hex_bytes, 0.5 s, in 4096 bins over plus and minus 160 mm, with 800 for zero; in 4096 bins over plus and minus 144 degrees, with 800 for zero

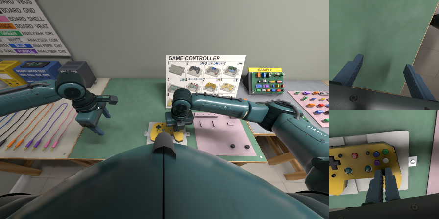R 59 481 258, 0 100 0, 99 0 12, 6. L -258 407 243, 0 100 0, -1 0 -100, 74. Base. Head 0 52. Camera 535, 0 78 62, 100 0 0

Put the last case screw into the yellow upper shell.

803802835800800800F19800800800800800800530800800800800800
